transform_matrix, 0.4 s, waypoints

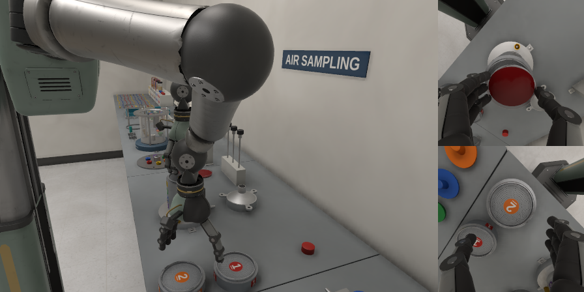R 300 -269 81, 1 0 -100, -69 72 -1, 124, tips 0 -72 144, 23 70 146, 0 70 146, -23 70 146. L 352 1 181, -1 -1 -100, 73 69 -1, 82, tips 0 51 145, 23 -43 147, 0 -48 147, -23 -43 147. Base. Camera 152 -817 527, 34 88 -32, 93 -36 2
right matrix: -0.720 -0.694 0.009 0.300 -0.694 0.720 -0.003 -0.269 -0.004 -0.008 -1.000 0.081; gripper: 0.124; thumb: 0.000 -0.072 0.144; index: 0.023 0.070 0.146; middle: 0.000 0.070 0.146; ring: -0.023 0.070 0.146
left matrix: -0.686 0.727 -0.012 0.352 0.727 0.686 -0.005 0.001 0.005 -0.012 -1.000 0.181; gripper: 0.082; thumb: 0.000 0.051 0.145; index: 0.023 -0.043 0.147; middle: 0.000 -0.048 0.147; ring: -0.023 -0.043 0.147
base: 0.000 0.000 0.000

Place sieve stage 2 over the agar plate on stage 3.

right matrix: -0.719 -0.695 0.009 0.265 -0.695 0.719 -0.007 -0.297 -0.002 -0.011 -1.000 0.060
left matrix: -0.686 0.727 -0.022 0.346 0.727 0.686 -0.010 -0.004 0.008 -0.023 -1.000 0.179; gripper: 0.068; thumb: 0.000 0.039 0.145; index: 0.023 -0.037 0.147; middle: 0.000 -0.041 0.147; ring: -0.023 -0.036 0.147
